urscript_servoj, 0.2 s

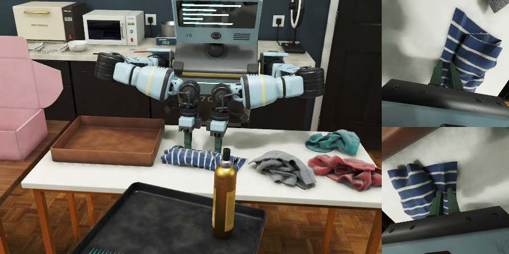R joints 144 27 -105 117 93 -78 6, 463 -83 822, 15 -1 -99, -98 14 -15, 11. L joints 139 19 -99 107 92 -80 -10, 487 28 822, 14 -1 -99, 98 -13 14, 15. Torso joints 262. Base. Camera 1674 38 1477, -90 -8 -43, -9 100 1
servoj([2.5187, 0.4757, -1.8310, 2.0412, 1.6306, -1.3559, 0.1030]) # right
rq_move(229) # right
servoj([2.4218, 0.3324, -1.7323, 1.8598, 1.6095, -1.4050, -0.1829]) # left
rq_move(220) # left
set_torso([0.262])
set_base([0.000, 0.000, 0.0000])

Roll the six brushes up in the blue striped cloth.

servoj([2.5067, 0.4733, -1.8411, 2.0387, 1.6153, -1.3457, 0.1037]) # right
servoj([2.4169, 0.3283, -1.7504, 1.8558, 1.6011, -1.3874, -0.1804]) # left
rq_move(227) # left
